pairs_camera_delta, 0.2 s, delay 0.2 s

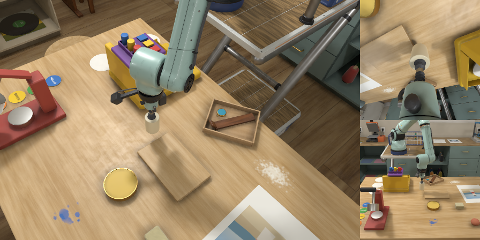R -84 -10 859, -5 59 80, -48 -72 50, 0. Camera 797, 5 -60 -80

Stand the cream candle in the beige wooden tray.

position x=+93 y=-4 z=+9 rotation rx=+0.0 ry=+0.0 rz=+0.1
